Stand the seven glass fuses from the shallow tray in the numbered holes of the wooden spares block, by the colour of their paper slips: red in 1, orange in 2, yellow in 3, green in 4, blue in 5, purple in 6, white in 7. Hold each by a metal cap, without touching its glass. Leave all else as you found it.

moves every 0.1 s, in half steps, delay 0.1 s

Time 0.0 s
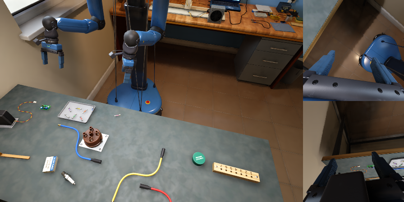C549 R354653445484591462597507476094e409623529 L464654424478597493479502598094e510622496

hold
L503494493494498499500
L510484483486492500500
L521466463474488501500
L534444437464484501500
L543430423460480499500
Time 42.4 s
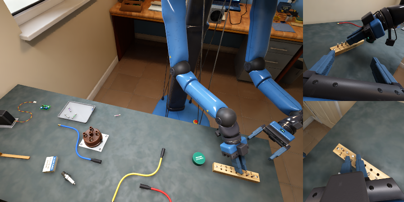C549 R593664300535571439413500450016e537624407 L616658319419534453450500586094e638625422

R412446538517546476500
R391454543520556469500
R381466540520558466500
R379474537519558464500
R378478535516560464500
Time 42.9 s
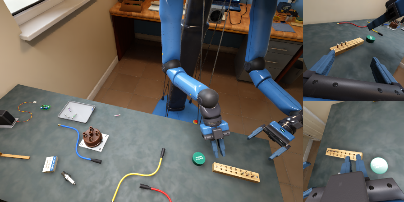C549 R566652310526573436404529494016e527630419 L616658319419534453450500586094e638625422

R376482536514560465500
R375486538513558466500
R375488538512558465500
R375490538512560465500
R376492539509560464500
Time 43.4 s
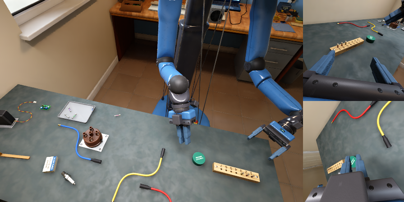C549 R532647321515574434432556547016e520632433 L616658319419534453450500586094e638625422

R374492540506558464500
R372494542506558464500
R374496543506558464500
R375498545505558465500
R375500545502558464500
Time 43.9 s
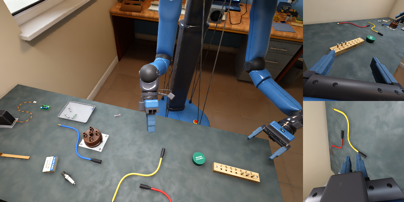C549 R498646332505575434488566574016e519633441 L616658319419534453450500586094e638625422

R376502546501558463500
R377504548501560463500
R377506551499560464500
R378508552496558463500
R379510554493558463500
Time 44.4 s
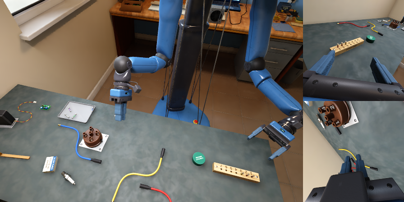C549 R465646346495574433550560563016e518633440 L616658319419534453450500586094e638625422

R379512554493560463500
R379516557492560464500
R381520557491560463500
R384524558488560462500
R386528557486560463500
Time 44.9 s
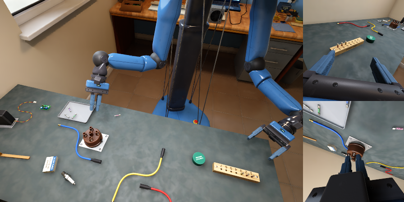C549 R432651361484573433592536517016e510632436 L616658319419534453450500586094e638625422

R392536555487560465500
R401544551486558466500
R423550540485550472500
R446548528488538479500
R467540516494524487500
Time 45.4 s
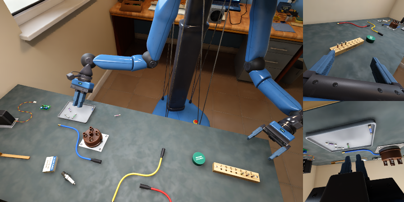C549 R407662374473570434594505467016e500630436 L616658319419534453450500586094e638625422

R486528508498512494500
R497514502
hold
hold
R498500501
R499500498
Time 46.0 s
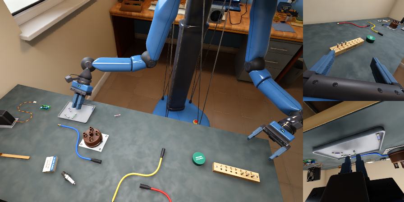C549 R405667375471570435591500459016e498630436 L616658319419534453450500586094e638625422

R495504486
R494510475
R495516472
R494520477
R495516486
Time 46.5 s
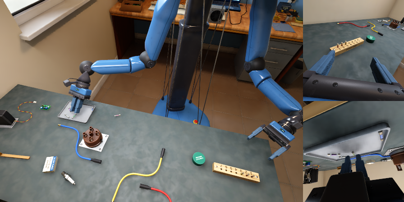C549 R403670370471570435591500459016e496630434 L616658319419534453450500586094e638625422

R499510496
R500506500
hold
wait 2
R500498500500500500497
hold
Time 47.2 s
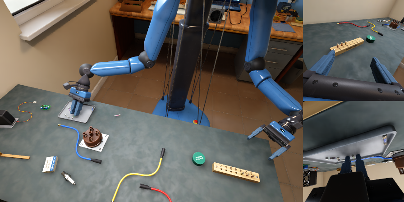C549 R403672369471570435591500459016e495629433 L616658319419534453450500586094e638625422

hold
R501500502500500500497
hold
R500500500500500500497
hold
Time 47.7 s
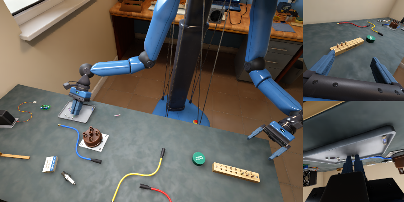C549 R403672369471570435591500459006e496629433 L616658319419534453450500586094e638625422

hold
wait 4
R500476500
R504448499501496504500
R521420492506478513500
R541402485512458524500
